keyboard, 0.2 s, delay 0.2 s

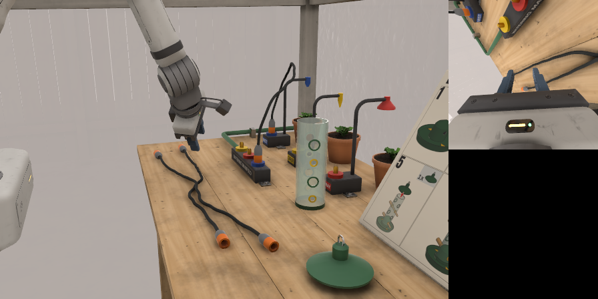R -71 262 1015, 10 75 65, -23 66 -72, 40. Camera 344, -1 28 96, 100 2 0

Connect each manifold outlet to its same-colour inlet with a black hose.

> a15 f1 w20 i2 e6 j11
